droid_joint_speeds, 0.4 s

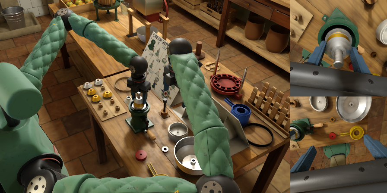R joints 120 47 -89 112 -62 103 -112, 634 -184 393, 0 0 -100, 0 -100 0, 110. L joints 118 39 -109 120 108 -79 99, 633 88 176, 0 0 -100, 40 -92 0, 55. Torso joints 467. Base. Camera 68 -828 1112, 42 64 -65, 84 -55 0

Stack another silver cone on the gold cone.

[0.00, 0.00, 0.00, 0.00, 0.00, 0.00, 0.00, 0.00, -0.04, 0.00, -0.02, 0.01, -0.05, 0.03, 0.02, 0.54, 0.000, 0.000, 0.000, 0.000]
